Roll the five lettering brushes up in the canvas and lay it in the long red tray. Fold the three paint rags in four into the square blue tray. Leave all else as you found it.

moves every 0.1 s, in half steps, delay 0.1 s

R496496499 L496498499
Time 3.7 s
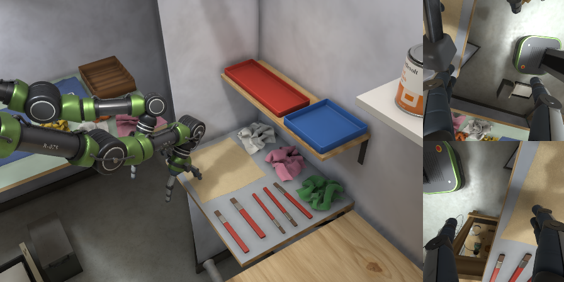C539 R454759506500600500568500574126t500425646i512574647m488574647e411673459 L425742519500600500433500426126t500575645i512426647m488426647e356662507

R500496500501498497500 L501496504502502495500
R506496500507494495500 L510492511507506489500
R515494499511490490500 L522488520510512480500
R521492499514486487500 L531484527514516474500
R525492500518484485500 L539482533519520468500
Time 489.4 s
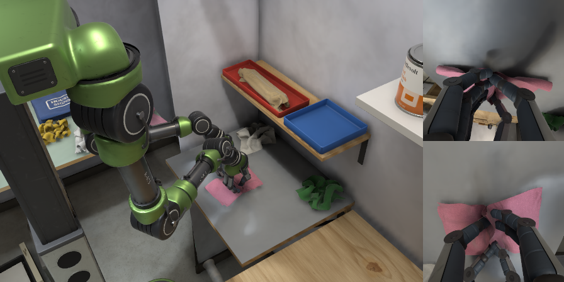C539 R502766508500600500416500446000t500489644i512503645m488507645e448699423 L495765525514590459586509550000t500501644i512490643m488494649e391699510

L499504498
hold
hold
hold
hold
hold
hold
L499500498
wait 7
Lt500487493i500501500m500518491
Lt500499497i500495501m500506495
Lt500519501i500484503m500486498
Lt500525502i500478504m500481499
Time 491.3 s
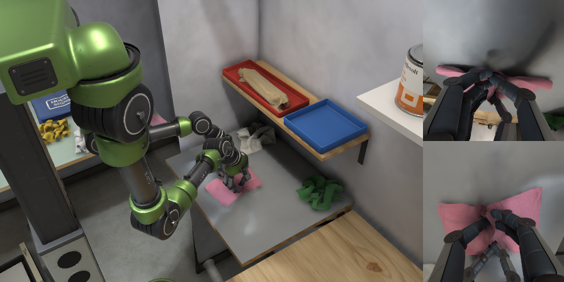C539 R503766508500600500416500446000t500489644i512503645m488507645e448699423 L495765525514590459586509549000t500505643i512487643m488492647e391699510

Lt500531502i500478503m500473499
Rt500513494 L497500499i500480502m500482499
Lt500517500i500486500m500490499
Lt500513500i500496500m500497500
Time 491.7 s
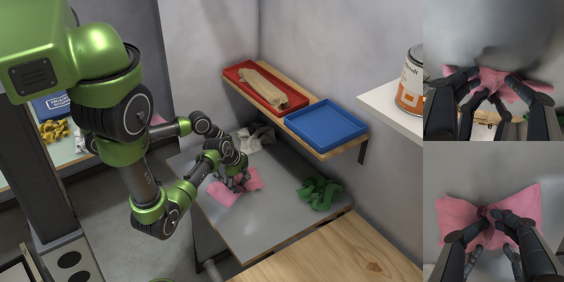C539 R502766508500600500416500446000t500489644i512504645m488506644e448699423 L494765525514590459586509549049t500531645i512463646m488468646e391699510

Lt500510500i500503500
Lt500502501i500501500m500501500
Lt500491499i500505499m500506499
Lt500484498i500509499m500511498
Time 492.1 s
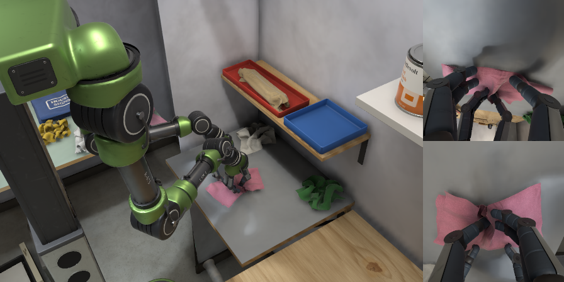C539 R503766508500600500416500446000t500489644i512504645m488506644e448699423 L495765525514590460586508550051t500535645i512465646m488469646e391699510

Lt500482496i500511498m500512497
R497504497 Lt500488498i500509499m500508499
Lt500497501i500505500
Lt500501502m500501501
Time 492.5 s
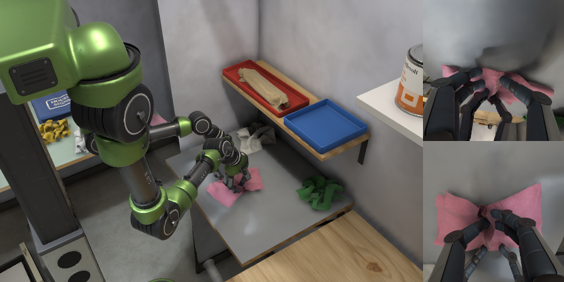C539 R502766508500600500416500446000t500489644i512504645m488506644e448699423 L494765525514590459586509549025t500519643i512474645m488480645e391699510

R499504496503500501500 L500498500503500501500t500502502i500501501m500500501
R499502496506500504500 L498496501506500500500t500502501i500500501
R499500496511500507500 L498492501511500502500t500502501m500499501
R499498496516502509500 L496486501514498504500
R499498496518502510500 L497480503517498505500t500513501i500493500m500488501
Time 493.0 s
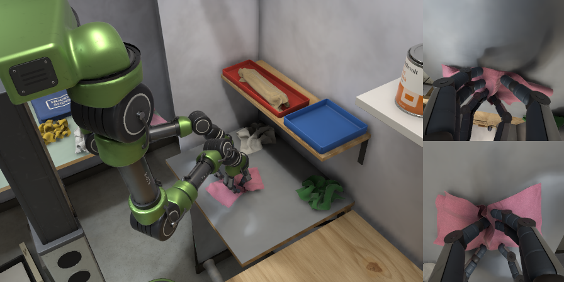C539 R503766508498600503416500446000t500489644i512504645m488506644e447699421 L494765526513592463586508550028t500521644i512474646m488479646e391699510

R498496494518502510500 L495478504519498506500i500493501
R499496496513502508500 L496482501
hold
L497496499i500499500
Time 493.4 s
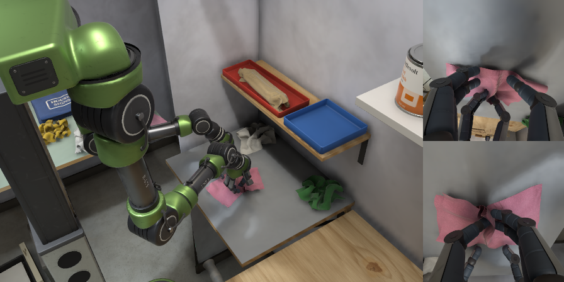C539 R502765508492599512415500447000t500489644i512504645m488505644e446699419 L494762527511595471586506551048t500533645i512468647m488468646e390699509

hold
hold
R499498498503500501500 L499498498504500501500
R499496498508500504500 L499496498510500503500
R499494498513502508500 L501494496517500505500
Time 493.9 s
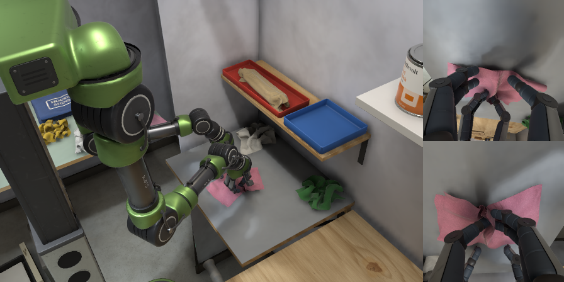C539 R503765508492599514415500447000t500489644i512504645m488505644e446699419 L494762527510596473586506551049t500534645i512467647m488468646e390699509

R499494498519502512500 L500494494522500507500
R501494497522502514500 L502494493524500508500
R501494497524502515500 L500494494525498510500
R501494496524502513500 L501494496525498510500
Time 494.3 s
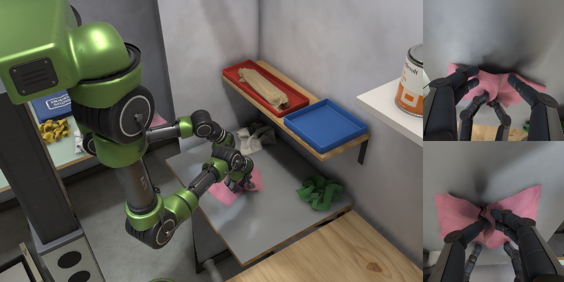C539 R503764508485596523415500448000t500489644i512504645m488505644e445699416 L494761526506598484585503552049t500534645i512467647m488468646e391699509

R499494496522502514500 L501494496524500508500
R499494498518502510500 L501494496522500507500
R499496498515502507500 L501496496517500505500
R500496500510500505500
